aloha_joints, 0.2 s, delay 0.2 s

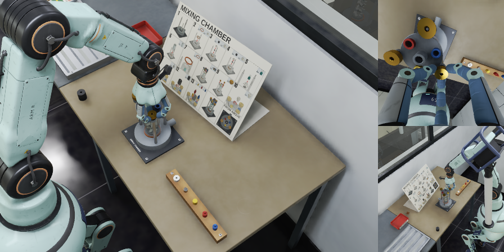R joints -9 8 123 -2 39 110, 358 57 189, -1 0 -100, -17 -98 0, 22, tips 0 -18 146, 17 10 146, -15 10 146. Torso joints 219. Base. Camera -9 -684 1235, 33 49 -81, 82 -57 -1
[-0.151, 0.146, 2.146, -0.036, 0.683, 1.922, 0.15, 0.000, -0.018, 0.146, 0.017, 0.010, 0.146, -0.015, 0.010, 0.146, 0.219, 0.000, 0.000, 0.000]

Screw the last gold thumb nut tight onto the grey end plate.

[-0.152, 0.141, 2.151, -0.040, 0.677, 2.818, 0.05, 0.000, -0.012, 0.143, 0.009, 0.005, 0.142, -0.007, 0.004, 0.142, 0.219, 0.000, 0.000, 0.000]
